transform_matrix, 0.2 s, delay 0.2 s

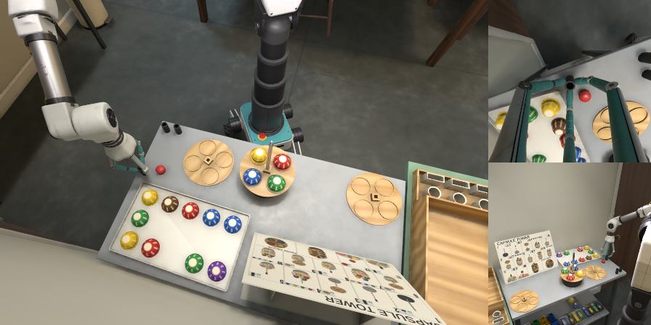R 317 -573 41, -1 0 -100, -13 99 0, 20, tips 0 -16 200, 15 9 200, -13 8 200. Base. Camera 764 -328 879, -40 10 -91, 27 96 -1
matrix: -0.992 -0.130 -0.005 0.317 -0.130 0.992 0.002 -0.573 0.005 0.003 -1.000 0.041; gripper: 0.020; thumb: 0.000 -0.016 0.200; index: 0.015 0.009 0.200; middle: -0.013 0.008 0.200
base: 0.000 0.000 0.000

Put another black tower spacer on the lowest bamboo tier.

matrix: -0.992 -0.129 -0.005 0.317 -0.130 0.992 0.002 -0.574 0.005 0.003 -1.000 0.048; gripper: 0.002; thumb: 0.000 -0.005 0.196; index: 0.001 0.000 0.194; middle: 0.002 -0.001 0.194
